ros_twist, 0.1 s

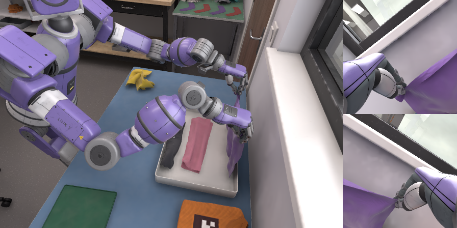R 701 -104 250, 37 7 -93, 93 -4 37, 0, tips 13 41 125, 22 49 125, 3 49 126, -13 47 121. L 695 139 235, 37 0 -93, -93 1 -37, 0, tips 14 -39 125, 21 -48 125, 4 -46 124, -12 -47 122. Base. Camera 573 -595 762, -14 71 -69, 97 23 3

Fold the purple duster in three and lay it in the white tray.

right_twist: {linear: {x: -0.045, y: -0.003, z: -0.022}, angular: {x: 0.01, y: 0.08, z: 0.00}}
right_gripper: {position: 0.000}
right_thumb: {thumb_x: 0.000, thumb_y: 0.000, thumb_z: 0.000}
right_index: {index_x: 0.000, index_y: 0.000, index_z: 0.000}
right_middle: {middle_x: 0.000, middle_y: 0.000, middle_z: 0.000}
right_ring: {ring_x: 0.000, ring_y: 0.000, ring_z: 0.000}
left_twist: {linear: {x: -0.049, y: -0.003, z: -0.019}, angular: {x: 0.02, y: 0.17, z: 0.00}}
left_gripper: {position: 0.000}
left_thumb: {thumb_x: 0.000, thumb_y: 0.000, thumb_z: 0.000}
left_index: {index_x: 0.000, index_y: 0.000, index_z: 0.000}
left_middle: {middle_x: 0.000, middle_y: 0.000, middle_z: 0.000}
left_ring: {ring_x: 0.000, ring_y: 0.000, ring_z: 0.000}
cmd_vel: {linear: {x: 0.000, y: 0.000}, angular: {z: 0.00}}
